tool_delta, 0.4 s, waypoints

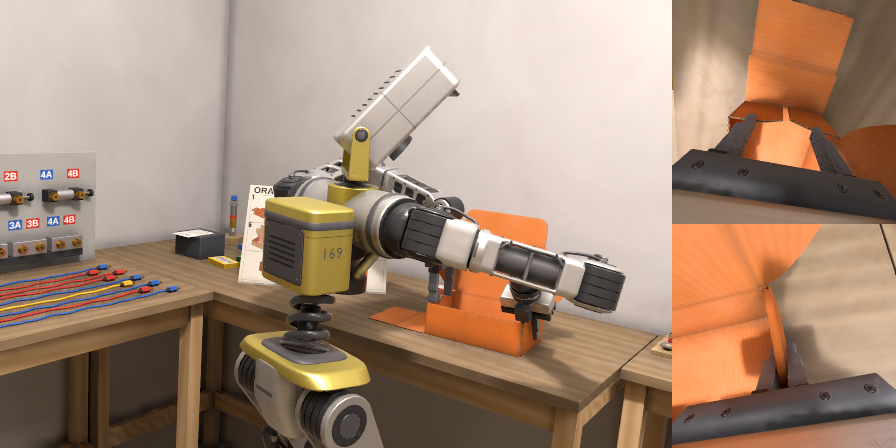R 486 500 1605, 30 86 42, 84 -3 -54, 10. L 288 453 1722, 1 100 1, 55 -1 84, 75. Base. Camera 538, 1 17 99, 100 -7 0

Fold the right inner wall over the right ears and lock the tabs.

R490500518499499500498 L501500507501500500501 B500500500
